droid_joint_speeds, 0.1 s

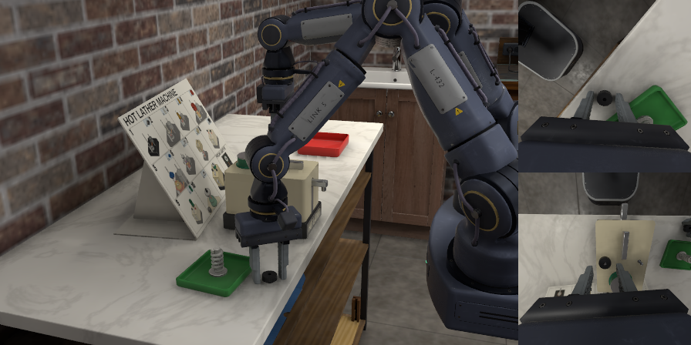R joints -60 57 -70 74 32 82 172, 512 -46 192, 0 0 -100, -10 100 0, 41. L joints -39 48 -59 108 30 43 96, 445 236 16, 0 0 -100, 81 58 0, 39. Torso joints 511. Base. Camera 132 1123 555, 32 -88 -34, -94 -34 -3

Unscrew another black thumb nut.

[-0.01, 0.30, -0.17, 0.17, 0.35, -0.17, -0.22, 0.62, -0.18, -0.15, -0.18, -0.07, -0.17, 0.24, 0.05, 0.65, 0.000, 0.000, 0.000, 0.00]
